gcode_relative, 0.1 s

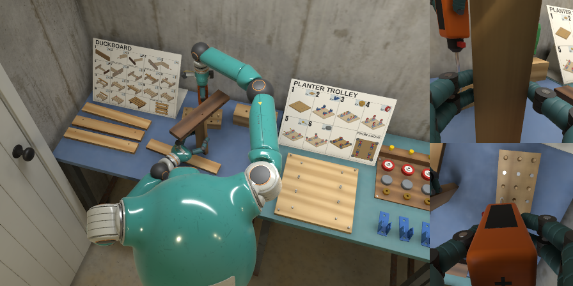R 588 -171 207, -1 0 -100, 98 -19 -1, 35, tips 0 -25 144, 12 27 146, -12 27 146. L 450 -126 116, 57 -82 0, -82 -57 0, 49, tips 0 33 145, 12 -33 146, -12 -33 146. Base. Camera -564 53 1483, 57 -14 -81, -24 -97 -1

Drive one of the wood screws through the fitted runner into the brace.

T1 G91 G1 X0.3 Y0.1 Z9.2 A0.0 B0.0 C0.0 S20.2
T2 G91 G1 X0.0 Y0.0 Z0.0 A0.0 B0.0 C0.0 S34.4
